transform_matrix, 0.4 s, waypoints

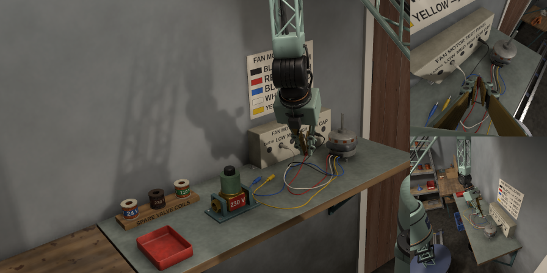R 601 -131 93, 26 -41 -87, -84 -54 0, 11. Base. Camera -372 822 697, 80 -48 -37, -54 -83 -10
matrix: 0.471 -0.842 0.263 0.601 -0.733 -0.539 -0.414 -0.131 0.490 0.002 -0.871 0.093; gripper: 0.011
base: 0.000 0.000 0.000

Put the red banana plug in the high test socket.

matrix: 0.726 -0.534 0.434 0.628 -0.461 -0.846 -0.269 -0.167 0.511 -0.005 -0.860 0.128; gripper: 0.000
